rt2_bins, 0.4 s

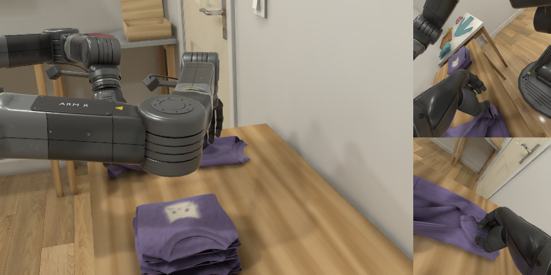R 550 20 46, 0 0 -100, 40 91 0, 15, tips 16 32 124, 21 61 125, 4 63 124, -12 65 122, -28 67 109. L 338 4 65, 0 0 -100, 17 99 0, 24, tips 15 -27 124, 21 -66 125, 4 -67 125, -13 -66 121, -28 -69 110. Base. Camera 147 -993 489, 36 86 -37, 91 -40 -5

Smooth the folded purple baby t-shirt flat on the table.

0 127 128 120 128 128 125 201 128 128 128 128 128 128 128 128 128 128 128 128 128 128 128 128 128 128 128 128 128 190 128 128 128 128 128 128 128 128 128 128 128 128 128 128 128 128 128 128
